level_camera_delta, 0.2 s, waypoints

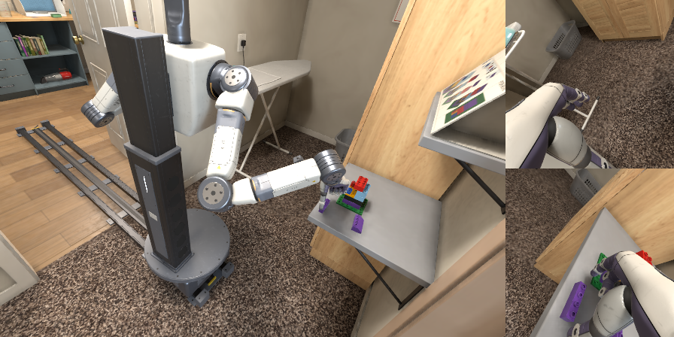R 318 564 601, 11 99 -8, 59 0 81, 57, tips 15 -2 125, 15 96 126, 6 43 73, -10 40 65, -21 39 59. L -331 620 1232, 0 100 0, -95 0 -31, 96, tips 15 12 123, 21 -106 124, 4 -106 125, -13 -107 122, -28 -104 102. Camera 610, 6 60 79, 100 -10 0

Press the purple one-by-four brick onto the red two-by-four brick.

R501502500500500500502t500499500i500501500m500500501r500500501l500500500 L500500500
